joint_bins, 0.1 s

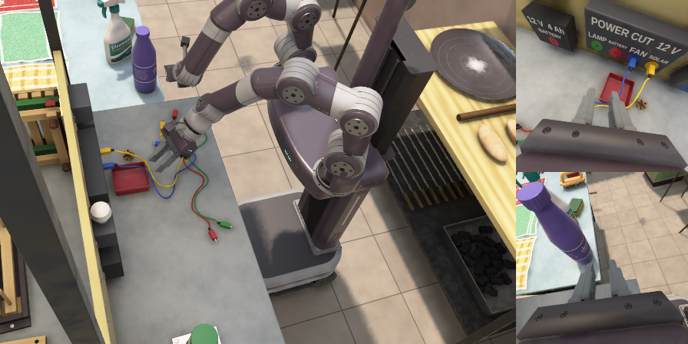R joints -3 7 49 97 116 -53 147, 380 -334 124, -2 -71 -70, -100 3 0, 27. L joints -35 5 62 74 100 -31 115, 518 5 136, 68 14 -72, 19 -98 -1, 27. Torso joints 669. Base. Camera 669 806 1324, -29 -49 -82, -94 31 14

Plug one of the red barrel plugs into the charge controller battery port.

118 147 123 110 146 117 134 72 130 108 141 142 121 126 141 74 128 128 128 128
